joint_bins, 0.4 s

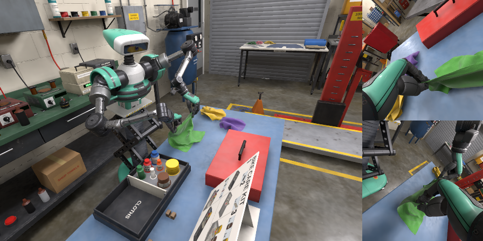R joints 63 45 -46 90 108 -90 -75, 484 -145 109, 3 16 -99, -36 92 14, 0, tips 15 41 125, 24 49 125, 7 49 126, -10 43 56, -22 42 51. L joints 128 30 -122 120 66 -71 108, 482 68 114, 1 1 -100, -97 -23 -1, 0, tips 16 -41 125, 26 -47 125, 6 -47 126, -10 -43 56, -22 -42 51. Torso joints 227. Base. Camera 1036 -825 663, -51 70 -49, 82 57 -5

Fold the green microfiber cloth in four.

139 102 118 77 122 115 111 0 128 128 128 128 128 128 128 128 128 128 128 128 128 128 128 112 120 125 96 136 142 113 0 128 128 128 128 128 128 128 128 128 128 128 128 128 128 128 128 128 128 128
